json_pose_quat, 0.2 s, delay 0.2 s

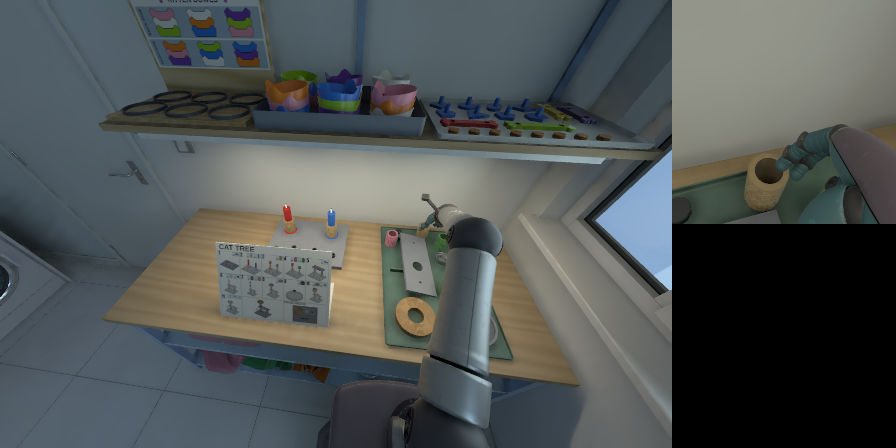R 816 -168 148, 24 31 -92, 77 -64 -2, 66, tips 15 6 124, 24 87 126, 6 88 125, -10 40 66, -21 39 59. Base. Camera 26 162 862, 72 8 -69, 11 -99 0
{"arm": {"position": [0.816, -0.168, 0.148], "rotation": [0.092, -0.889, -0.412, -0.176], "gripper": 0.066, "thumb": [0.015, 0.006, 0.124], "index": [0.024, 0.087, 0.126], "middle": [0.006, 0.088, 0.125], "ring": [-0.010, 0.040, 0.066], "little": [-0.021, 0.039, 0.059]}, "base": [0.000, 0.000, 0.000]}

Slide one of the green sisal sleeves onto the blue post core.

{"arm": {"position": [0.815, -0.274, 0.128], "rotation": [0.062, -0.925, -0.337, -0.165], "thumb": [0.015, 0.006, 0.125], "ring": [-0.010, 0.040, 0.065]}}
